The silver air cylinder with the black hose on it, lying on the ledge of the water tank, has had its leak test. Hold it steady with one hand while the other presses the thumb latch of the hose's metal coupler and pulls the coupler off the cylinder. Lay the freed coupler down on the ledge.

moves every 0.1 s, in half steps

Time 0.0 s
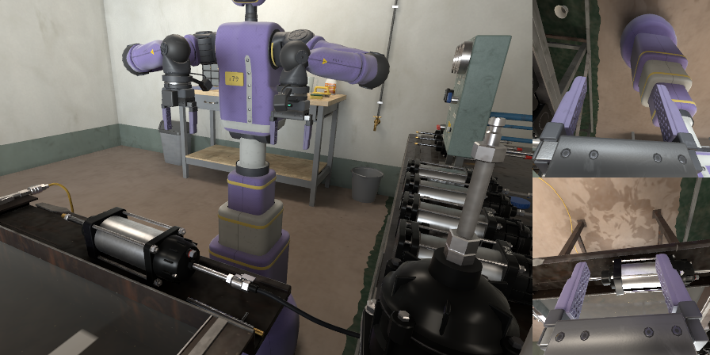C521 R451543449500600500590500456068e414503492 L517546428500600500410500544068e567503454

R500498504 L500498504500500500481
R492494500498506498500 L496494494498496506500
R482486491494516492500 L491486480493492514500
R473476481491528488500 L486478465489486523500
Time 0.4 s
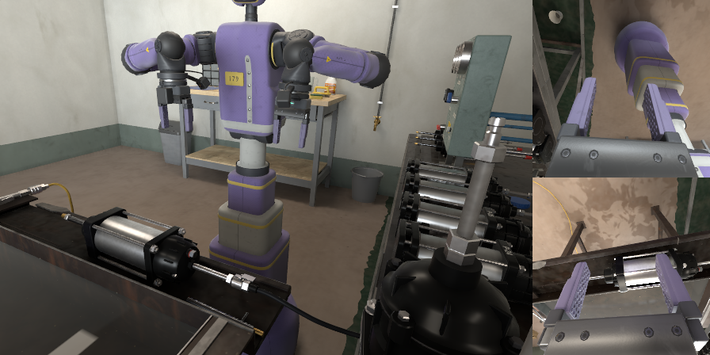C521 R448541447504600497585495448068e413502493 L516544424493600497408494540049e567503455

R461468472487538483500 L480470449486480533500
R455464468483542479500 L479466439484476539500
R453462468483544479500 L477464437482476541500
R453462468485546479500 L479462437482476541500
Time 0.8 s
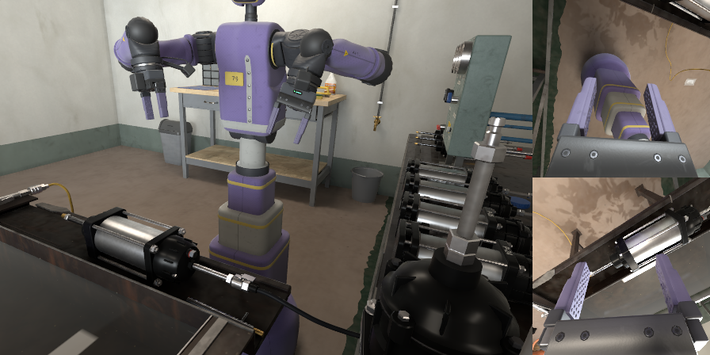C521 R438533439516597482562476425068e409501497 L511536410466592483408471525049e569501456

R453462468485546479500 L479460437482476539500
R454460466483544481500 L479460437482476539500
R454460466483544481500 L481460437482476541500
R451460468483546479500 L481460437482476541500
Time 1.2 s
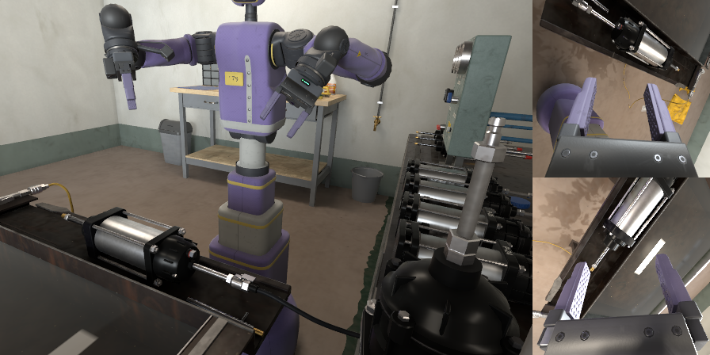C521 R429526432521592467533461414068e406500500 L507529397447578466415449515049e568502456

R451460468483544479500 L481460437482476541500
R452460466483544481500 L481460437482476541500
R450460466483546481500 L483458437482474541500
R449460468483546479500 L485458437482474541500
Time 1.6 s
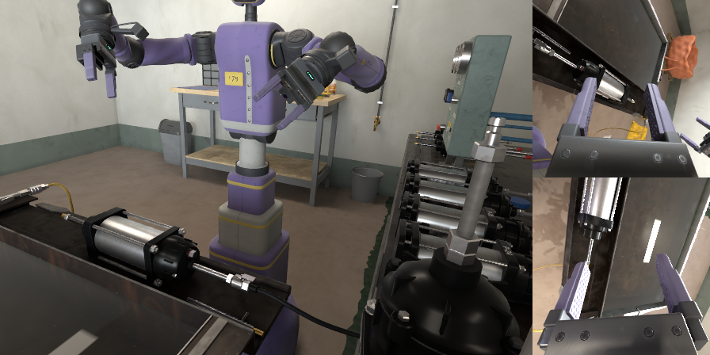C521 R417516423519582446490447416068e405498501 L503519380434550444435424508049e565506454

R449460468485544479500 L485458437482476541500
R457466472487538483500 L487462447484478535500
R469474480489530487500 L490472461489482527500
R480484491492518494500 L493482480491490518500
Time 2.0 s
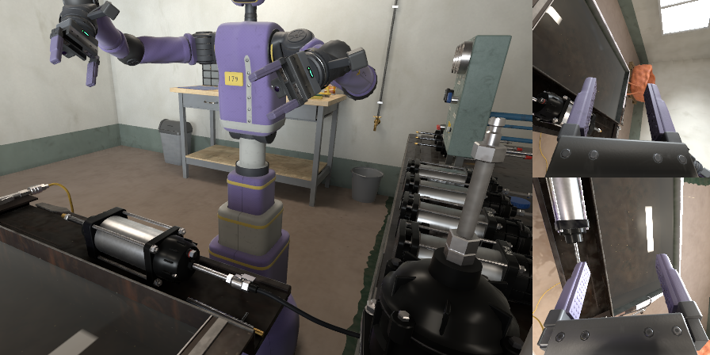C521 R408509417513575435462443427068e406496500 L500513369433528431454411508049e559510451

L496490496
R500498504498502500500 L500496502
hold
hold
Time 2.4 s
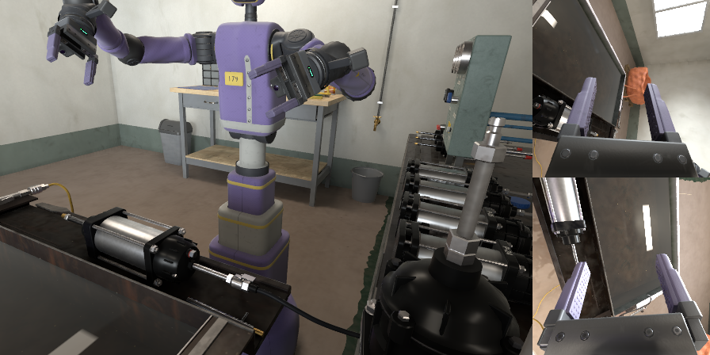C521 R407509417512574434461443428068e406496500 L500512368433527430455411509049e558510450

R500502504 L498502506
R500508504e504506492 L498508506e494508496
R500516504e504518490 L500514504e492520494
R502524504e507530488 L500522504e488532493
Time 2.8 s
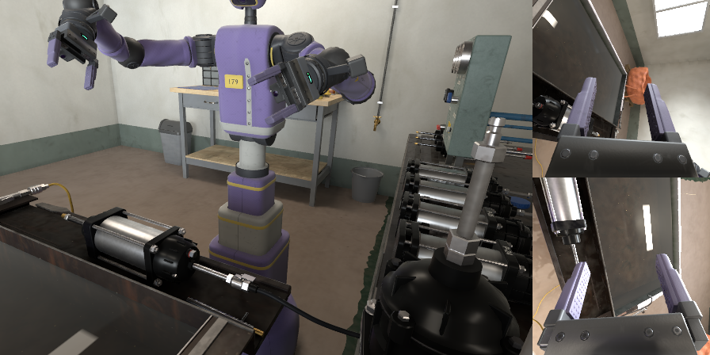C521 R407512416512574434461442428068e406498500 L500515368433527430455411509049e559512450

R502530504e507540488 L500530504e488540495
R500538504e505544488 L500538504e490546496
R500546504500500500500e504550490 L498544504e490550494
R500546504e504550490 L498544504e490550496
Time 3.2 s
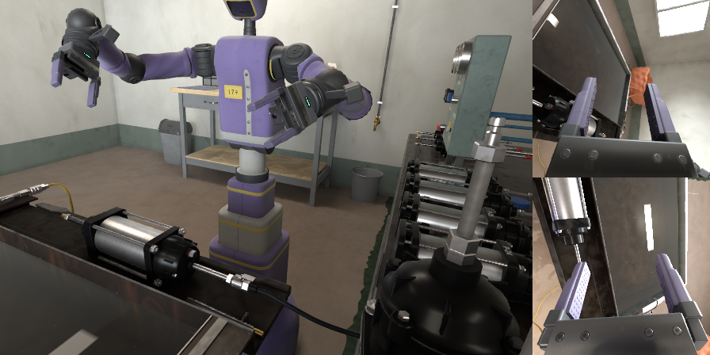C521 R407522416512574434461443428068e406509499 L500525368433527431455411509049e558522450

R500540504e504546490 L500538504e490546496
R500536504e504542490 L500534504e492542494
R502536504500500500500e502542490 L500536506e492544494
R502538504e502544490 L500536504e492544494
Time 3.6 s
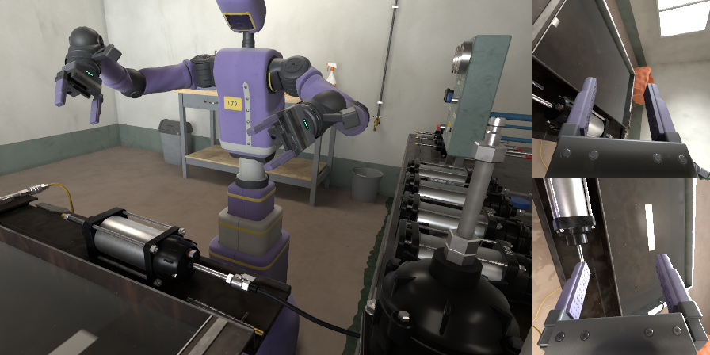C521 R407531416512574434461443428068e406519498 L500534368433527431455411509049e558532450

R500536504e502542490 L500536504e492544494
R500536504e502542490 L500536504e492544494
R500536504e502542490 L500536504e492544494
R500536504e502542490 L500536504e492542494
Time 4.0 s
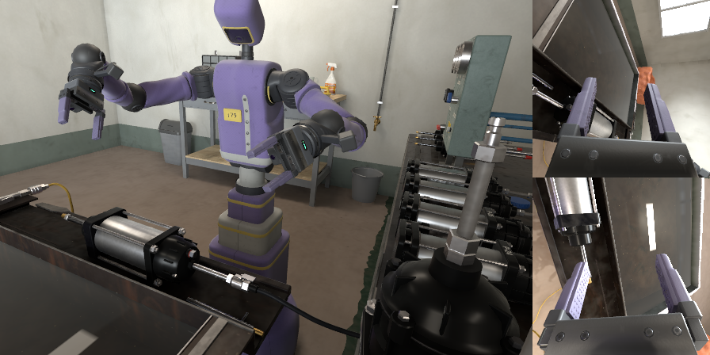C521 R407539416512574434461443428068e405529497 L500542368433527431455411509049e558541450

R500536504e502542490 L498534504502498500500e492542494
R500536504e500542490 L498534504e492542494
R500538504e500542490 L500536504500500500500e494544494
R500540504e500544490 L500540504e494546494
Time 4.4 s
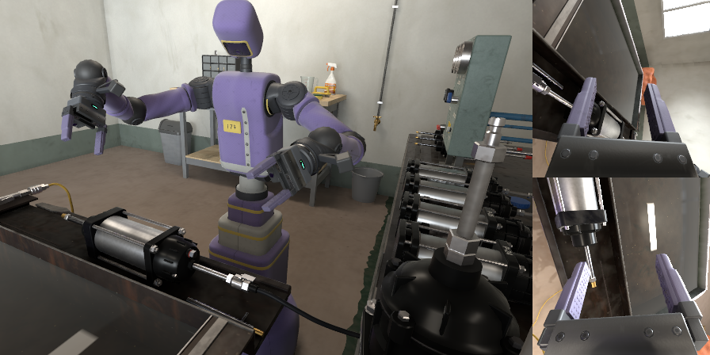C521 R407548416512574434461443428068e405539497 L500551368434527430455411508049e558550449

R502540504e500546490 L500538504e494546494
R500540504e500546490 L500538504e494546494
R500538504e501544488 L500538504e494546494
R500540504e501546488 L500538504e494546494
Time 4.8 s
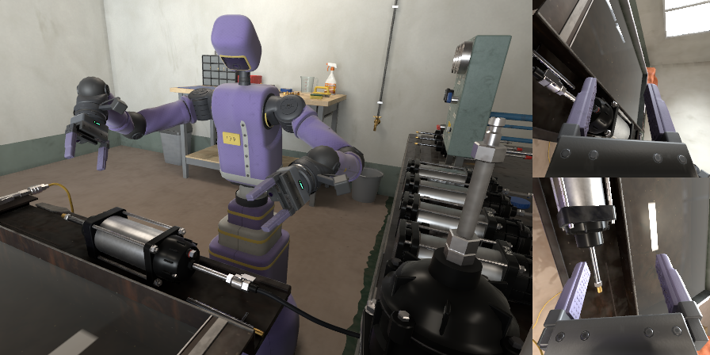C521 R407557416512574434461443428068e404550496 L500560368434527430455411508049e559560449

R500540502e501546488 L498540506e494546494
R500540502e501546488 L498540504e494546494
R502538504e500546490 L500538504e494546494
R502538504e500544490 L500536504e494546494
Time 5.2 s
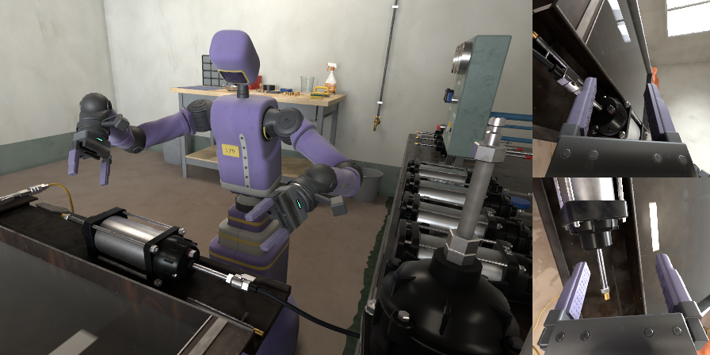C521 R407565416512574434461443428068e403561495 L500568368434527430455411508049e559570449

R500538504e500544490 L500536504e494544494
R500538504e500544490 L500536504e494544494
R500536504e501542488 L500534504e494544494
R500534504e501542488 L500534504e494544494
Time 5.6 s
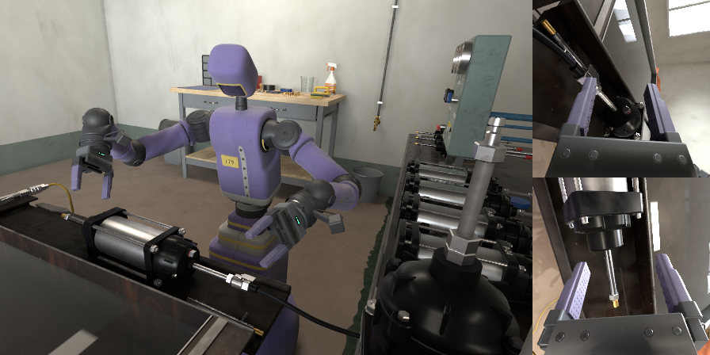C521 R407575417512574434461443428068e403571494 L500578368434527430455411508049e559579448

R500534502e501542488 L500534504e494544494
R500536502e501544488 L500534504e494544494
R500532504e501544488 L500532504e494544492
R500526504e501540484 L500524504e494542492
